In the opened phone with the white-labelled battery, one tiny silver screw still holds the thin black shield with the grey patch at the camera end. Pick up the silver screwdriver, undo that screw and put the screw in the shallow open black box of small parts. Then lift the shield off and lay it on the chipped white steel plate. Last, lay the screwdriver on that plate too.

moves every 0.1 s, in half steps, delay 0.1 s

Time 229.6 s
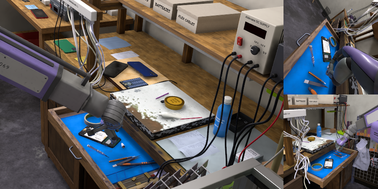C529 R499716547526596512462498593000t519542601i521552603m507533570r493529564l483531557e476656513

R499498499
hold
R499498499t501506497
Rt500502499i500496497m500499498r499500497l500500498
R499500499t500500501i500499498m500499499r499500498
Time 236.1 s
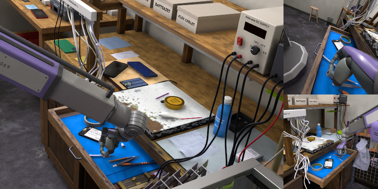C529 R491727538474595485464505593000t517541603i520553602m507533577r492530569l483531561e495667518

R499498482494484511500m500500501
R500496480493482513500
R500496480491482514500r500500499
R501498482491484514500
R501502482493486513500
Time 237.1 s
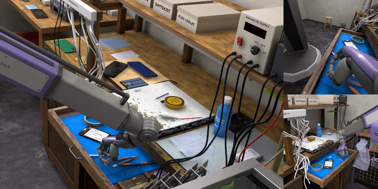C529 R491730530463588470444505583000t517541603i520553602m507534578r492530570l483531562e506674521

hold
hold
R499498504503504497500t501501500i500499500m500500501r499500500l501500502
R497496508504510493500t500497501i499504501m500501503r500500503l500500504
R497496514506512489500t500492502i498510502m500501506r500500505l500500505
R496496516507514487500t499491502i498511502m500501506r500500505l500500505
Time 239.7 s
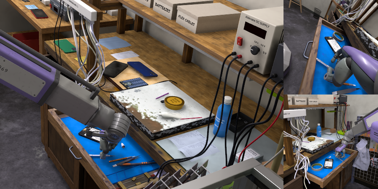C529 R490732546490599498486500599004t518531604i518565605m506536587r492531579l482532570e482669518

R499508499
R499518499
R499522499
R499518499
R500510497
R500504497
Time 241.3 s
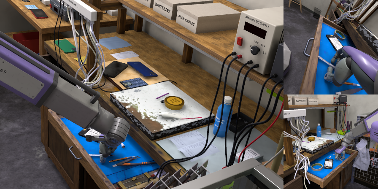C529 R490736547490599499486500599001t517533603i518562604m506536587r492531579l482532570e482673518

hold
Rt500503501i501496500
Ri501496499
Rt500503500i501496499
Rt500503501i501495499
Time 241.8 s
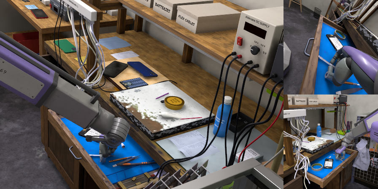C529 R490736546490599498486500599000t518536604i519558604m506536587r492531579l482532570e482673517

Rt500500499i500499499r500500499
Rt500502499i500497498m500499498r500499497l501500499
R500500500t500503498m500498496r500499496l501499497
R500494500t500504499i500496498m500498496r500499496l501499496
R500486500i501496498m500498496r500499496l501499496
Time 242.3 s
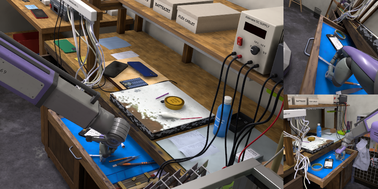C529 R490736546490599498486500599000t518537603i519556603m506535585r492531577l482532569e482673517

R501480501t500503499m500498496r500499496l501500497
R501474501t500505498i501496498m500499496r500499496l501500497
R500472500m500499496r500499496l501500497
R500476500t501506497i501495498m500499496r500499496l501500497
R501486499t501507496i501494497m500499496r500499496l501500497
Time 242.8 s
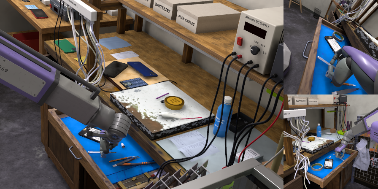C529 R491732547490599498486500599000t518538604i520554603m506533579r492529571l483531563e482669518

Rm500499496r500499496l501500497
Rm501499496r500499496l501500497
hold
R499496499t500508495m500500497r500500497l500500498
R503488494499496504500
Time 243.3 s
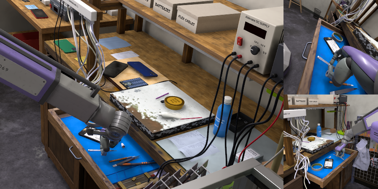C529 R491730547490599498486500599000t518538604i520554603m507531573r492528566l483531558e483668518

R509480489496490507500
R509478486494486511500m500501498r499501498
R504482484494484511500
R500488483494486511500
R499494484494488511500
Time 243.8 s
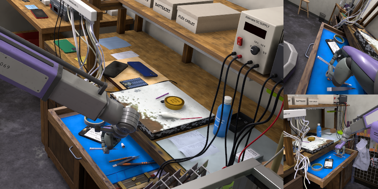C529 R492726544483598493476503597000t518538604i520554603m507533570r492529564l483531557e489665518

R499498484494490508500
R499500484496490504500
R499500484497492503500
R500502483499492504500
R500502483497490506500
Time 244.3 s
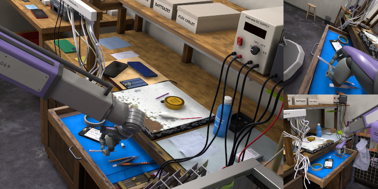C529 R492726540478597488468505595000t518538604i520554603m507533570r492529564l483531557e493665518

R497504483497488506500
R496502484496488507500
R497502483494486511500
R499498482493484513500
R497498480491484517500
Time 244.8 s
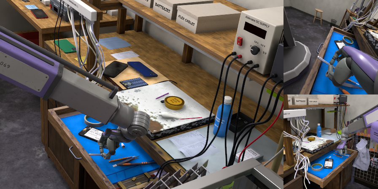C529 R492727536473594482457505590000t518538604i520554603m507533570r492529564l483531557e497667518

R497496480490484518500
R499498482490484518500
R500502483490486518500
R499508484491488517500
R499516490496492510500
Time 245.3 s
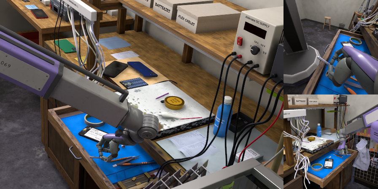C529 R491727531462587470445504583000t518538604i520554603m507533570r492529564l483531557e505671521

R499522496497496503500
R499520499
R499514499
R499508499
R499504499
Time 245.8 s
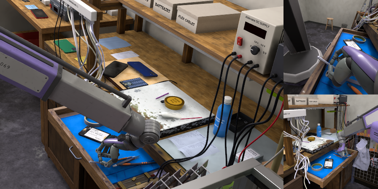C529 R491732530460586467443505582000t518539604i520554603m507533570r492529564l483531557e508677522

hold
hold
Rt501504498i500498499r500500499
Rt500500501i500500501r500500499
Rt500499500i500501500r499500500
Rr499500500
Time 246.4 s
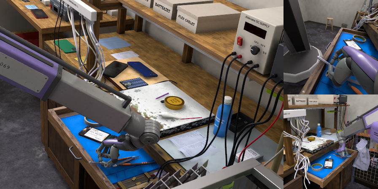C529 R491732530460586467443505582000t518538604i520554603m507533570r492529564l483531557e508677522

R499502499t500499500i500501500r500501500
Rt500498500i500502501r500500499
Rt499494501i499506502m500500501r500500501l500500501
Rt499490501i499511502m500501508r500501506l500500502
Ri498510501m500502509r500501507l500500508
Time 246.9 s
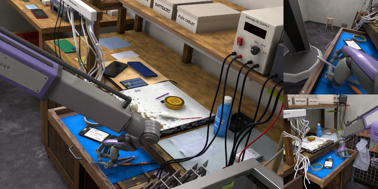C529 R491732530460586467443505582000t518534604i520559604m507533570r492529565l482531557e508677522

Rt500498499i498504500m500502509r500501504l500500508
R497494497503500497500t500502500m499503508r499502507l500501509
R496488496507500493500t500503500i500498500m499502507r499501503l500500505
R493484496514500480500t500502500r500501503l500501504
R489484494521500470500i500499500m500501504r500501502
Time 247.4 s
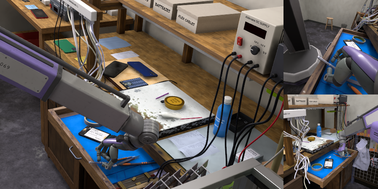C529 R491731530463588470443504582005t517530604i518565605m506536584r491531575l482531567e506676521

R486484491528500461500l500501502
R483486489531500458500r500500502l500501502
R482488487533500456500l500501502
R479490484534502455500
R479492484533502453500
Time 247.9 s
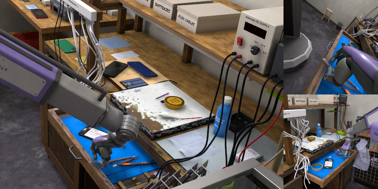C529 R488728529496600494444503583004t517531604i518564605m506536587r492531578l482532570e489666511

R480496486531500455500
R482500487531500458500
R484502490530500459500
R490504493526500463500
R494504494521500470500
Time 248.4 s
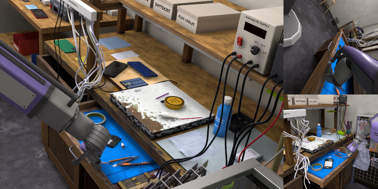C529 R485728527533592521446501584004t517531604i518564605m506536587r492531578l482532570e468665497

R497502497516500479500
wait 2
R499500499500500500500
hold
Rt500502500i500498500
Rt500505500i501495499
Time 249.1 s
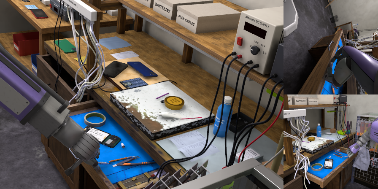C529 R485728527544585529446500584004t517531604i518564605m506536587r492531578l482532570e461669493

hold
Ri501495499
Rt500502500i500495499
Ri500495499
Rt500498499i500499499
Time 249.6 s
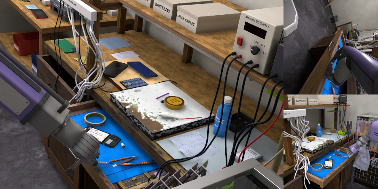C529 R485728527544585529446500584000t517536604i519558604m506536587r492531578l482532570e461669493

Rt501501498i501498498m500499498r500499498l501500499
Rt501505496i501496497m500498496r500499496l502499496
Rm500498496
Rt500507497i501494497m500498496r500499496l502499496
Rm500498496r500499496l501499496
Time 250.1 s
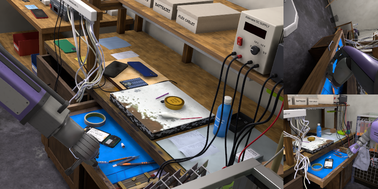C529 R485728527544585529446500584000t518537603i520556603m506535584r492531575l483531567e461669493

Rm500498496r500499496l501499496
Ri501494497m500499496r500499496l501499496
Rm501499496r500499496l501500496
Ri501493496m501499496r500499496
Rm500499496r500499496
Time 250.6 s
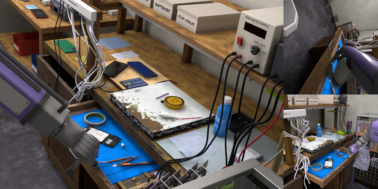C529 R485728527544585529446500584000t518538603i520556603m506533578r492529570l484530561e461669493

Rm500499496r500499496l500501498
Rt500503498i500497498m500500499r500500499l500500499
Rt500500499i501500500m500501502r500501502l500500501
Rt500499500i500501500
Rm500500502
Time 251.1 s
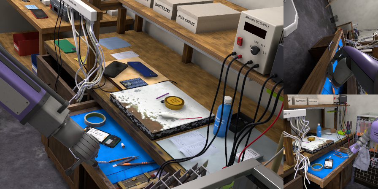C529 R485728527544585529446500584000t518538603i519557603m507532574r492528568l483530558e461669493

Rt500499500i500501500
Rt500498500
Rt500495500i500504501
hold
Rt500498500m500501503r500500502l500500502
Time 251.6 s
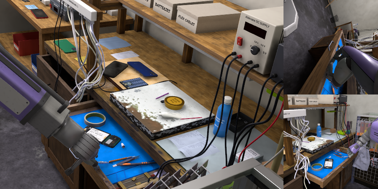C529 R485728527544585529446500584000t518535604i519559604m507532576r492529570l484530559e461669493

Ri499502500m500502506r499501503l499501506
R500498500t500501500i499501500m499503508r499502505l499500505
R504498504m499503507r500501503l499502506
R506500503m500501503r500501503l500501506
R504500501m500501503r500501503l500501505
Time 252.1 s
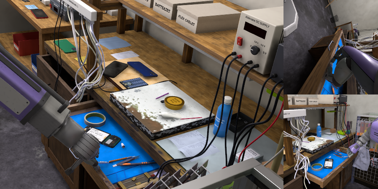C529 R486728527544585529446500584001t518533604i518563604m506535584r491531574l482531565e461669494

Rm500501502
Rr500500502l500501502
Rl500501502
Rt500502500i500498500
Rt500505500i501495499
hold
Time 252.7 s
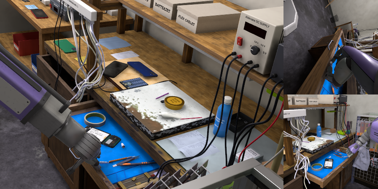C529 R486728527544585529446500584000t518534604i518562605m506536587r492531579l482532570e462669494

Ri501495499
Rt500501500i499500500
Rt500500499i500498499m500500499r500500498l500500499
Rt501503497i501495497m500499496r500499496l501499497
Rt501505496i502493496m500498496l501499496
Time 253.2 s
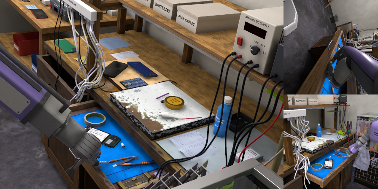C529 R486728527544585529446500584000t518537604i519558604m506536586r492531578l482532570e462669494

Ri501494497m500498496r500499496l502499496
Rt500507497i501493496m500498496r500499496l502499496
Rm500498496r500499496l501500496
Rm500499496r500499496l501499496
Ri501494497m500499496r500499496l501499496
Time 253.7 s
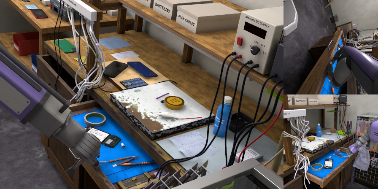C529 R486728527544585529446500584000t518538603i519556603m507533580r492530573l484531563e462669494

Rm500499496r500499496l501500496
R499496499m500499496r500499496
R499492499m500499496r500499496
R500484497m500500496r500500496l500500498
R500478497
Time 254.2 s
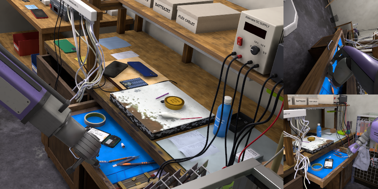C529 R486728527544585529446500584000t518538604i519556603m507532574r492528568l484531558e462668494

R500472506500504506500
R499470518500514514500m500500498r500500497
R498470530498522521500
R497472531498526524500
R498476530500528525500
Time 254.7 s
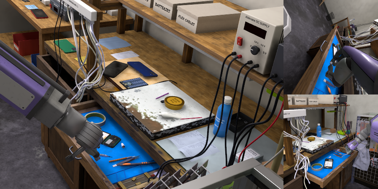C529 R486721531538590523455496589000t518538604i519556603m507532571r492528565l484530556e462662497

R500480525500528525500
R500484523497526525500
R500486520497524525500
R500488520498524524500
R501490518497526523500
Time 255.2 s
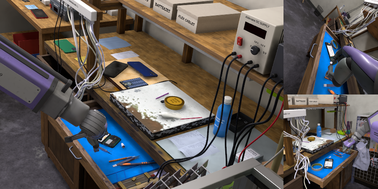C529 R485717537521597515479490597000t518538604i519556603m507532570r492528565l484530556e463657503

R501492518497526523500
R501492518497524525500
R501492518497524525500
R503490517496526527500
R501488518497526528500
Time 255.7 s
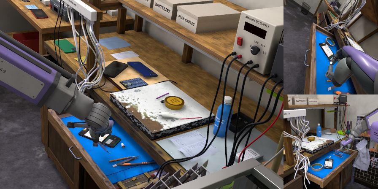C529 R485715542502600509503491600000t518538604i519556603m507532570r492528565l484530556e466655508

R501488518497528528500
R501488518496528530500
R501488521497528531500
R501488521497528531500
R501488521497528531500
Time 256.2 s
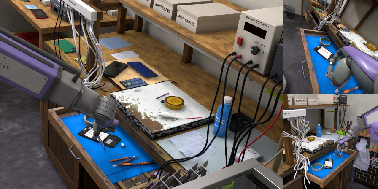C529 R485713547477597508528499596000t518538604i519556603m507532570r492528565l484530556e470653513

R501492521496528530500
R503498520497524525500
R501508513499518518500
R500518506499510510500
R499522501
